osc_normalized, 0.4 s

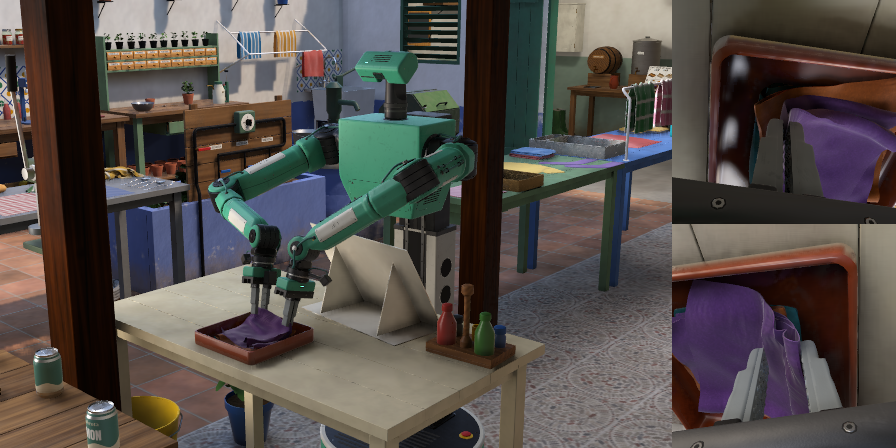R 631 -54 66, 28 13 -95, -96 5 -27, 26. L 638 62 59, 26 -8 -96, 96 -4 27, 3. Base. Camera 2280 1621 887, -74 -63 -24, -64 77 -1

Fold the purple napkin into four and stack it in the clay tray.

[-0.057, -0.003, 0.137, 0.000, 0.000, 0.000, 0.52, 0.000, 0.000, 0.000, 0.000, 0.000, 0.000, 0.90, 0.000, 0.000, 0.000]
